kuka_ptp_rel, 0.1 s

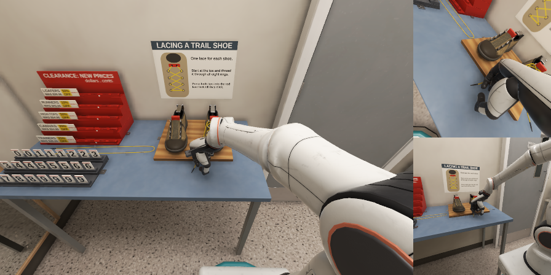R joints -17 -5 124 6 36 -31, 509 195 18, -10 -1 -99, 87 48 -10, 4, tips 24 48 155, 25 85 157, 9 61 105, -14 57 94, -30 56 84. Torso joints 309. Base. Camera 26 158 587, 78 1 -63, 2 -100 0

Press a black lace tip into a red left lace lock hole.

PTP_REL {A1 -0.73, A2 -0.24, A3 0.02, A4 -6.23, A5 0.45, A6 10.39}
GRIP(4.0)
